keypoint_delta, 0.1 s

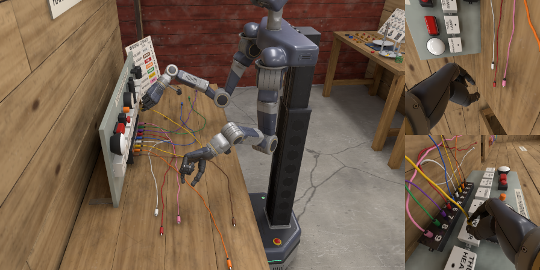R -300 745 1481, -75 66 -6, 8 0 -100, 3, tips 15 34 124, 16 58 125, 7 45 64, -10 43 57, -22 42 51. L -52 763 925, -29 64 -71, 93 0 -38, 12, tips 15 -27 125, 15 -66 125, 6 -44 75, -10 -40 66, -21 -40 59. Base. Camera 1733, 0 52 85, 100 0 0

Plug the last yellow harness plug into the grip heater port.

R495509500503503495502503504t501507498i501493498m500500500r499500500l500500500 L500500500496500502504500498t500500500i500500500m500500500r500500500l500500500 B500500500
